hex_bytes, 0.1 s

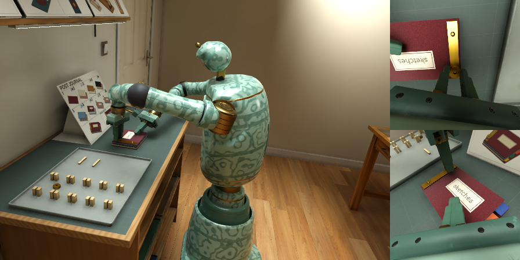R -229 594 1396, -52 56 -65, -78 0 63, 0. L -301 587 1302, 0 100 0, -43 0 -90, 23. Base. Camera 632, 4 37 93, 99 -11 0

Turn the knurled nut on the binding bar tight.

800800800800800800FF5800800800800800800FFF800800800
